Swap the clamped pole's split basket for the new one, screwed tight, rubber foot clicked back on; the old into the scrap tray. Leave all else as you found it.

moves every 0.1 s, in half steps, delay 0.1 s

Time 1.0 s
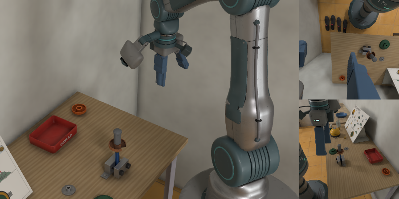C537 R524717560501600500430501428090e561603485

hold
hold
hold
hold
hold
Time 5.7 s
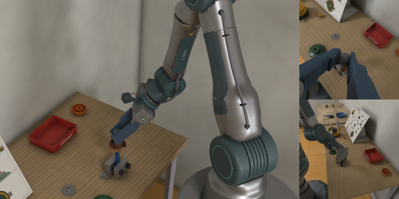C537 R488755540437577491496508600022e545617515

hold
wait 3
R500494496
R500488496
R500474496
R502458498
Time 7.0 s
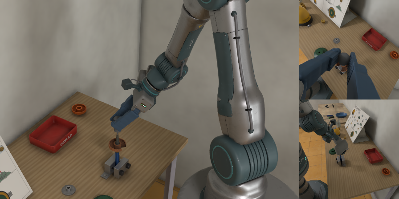C537 R488742540438578491496508600022e551609503

R500492498
R500498498500500502500
hold
hold
R504498508
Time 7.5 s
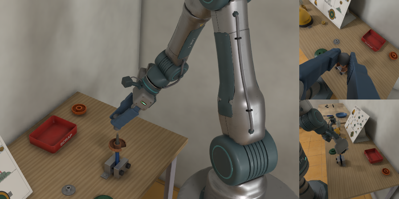C537 R488741540437577491496508600022e551609503

R508500522500502500500
R509508540500504500500
R507522554500506500500
R503540562500508500500
R498558566502510500500
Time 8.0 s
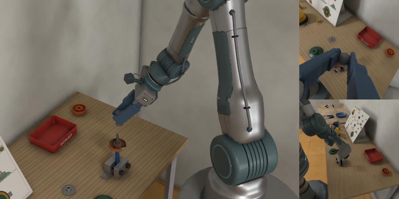C537 R490744550437577492498508600022e551612509

R493572564502510500500
R488580560502510500500
R485582561502510500500
R482580561502512500500
R481576562502510500500
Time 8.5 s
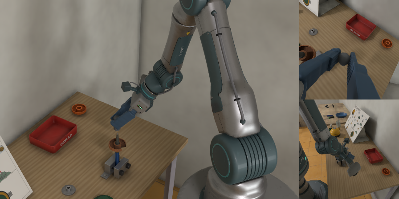C537 R487765567436577497506509599022e544627529

R480574558502510500500
R481568546502508500500
R486562534502506500500
R493548519
R497534507
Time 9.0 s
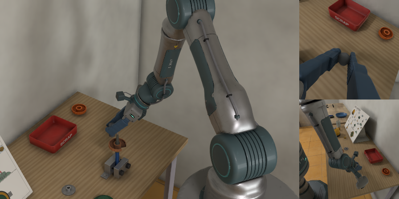C537 R482784580436577501512508599022e538645543

R500518500
R500508498500502500529
hold
R500498500
hold
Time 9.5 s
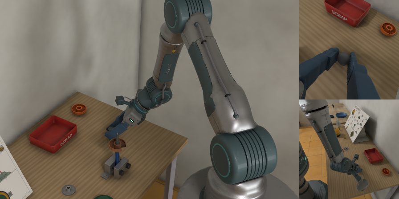C537 R482787581436577502514508599036e537649546

hold
R500498498
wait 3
R504492499
R508484501
R514468502
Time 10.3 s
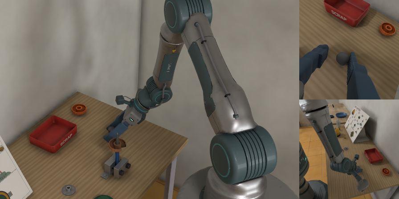C537 R483786581436577502514508599051e538649546

R516454499
R520436497502500498500
R521424492501502494506
R519420483498508488500
R515424471497512480514
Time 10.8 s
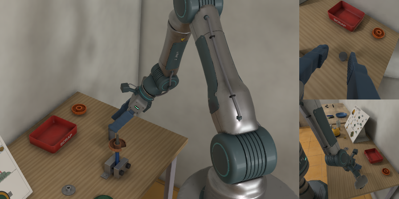C537 R488770581440580504517508598054e543634537

R512432457497516474500
R511438448496518470507
R513442445493520471500
R512444449494520471500
R511450450493518471500
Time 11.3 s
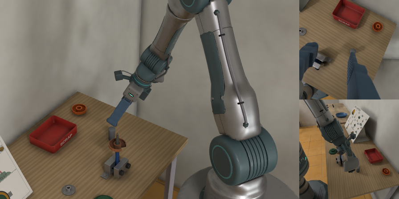C537 R491754569462592509534505594072e543617515

R510454447492518471500
R513460443490518470500
R516466432488520468505
R517482430488520470500
R516506432488520473500
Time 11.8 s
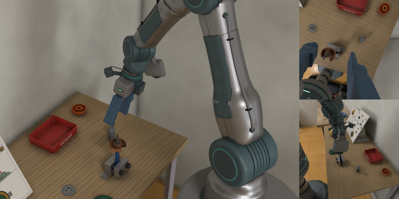C537 R495745554488599506551502586077e543610500

R513526443490516478497
R509540459492510484500
R508540473494504492500
R505536487
R502524496
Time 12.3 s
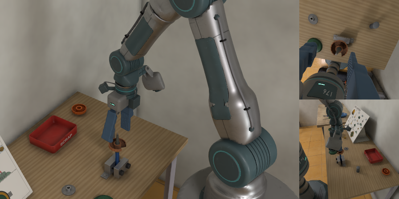C537 R497754545500600500558500581074e537613501

R502510499500500500500
hold
hold
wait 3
R500498500
R501498502
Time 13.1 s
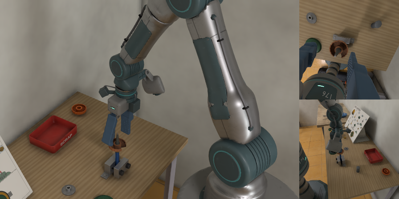C537 R497756544500600500558500581074e535614503

hold
hold
hold
R500506497500500500503
R500514497500502500496
R499528498
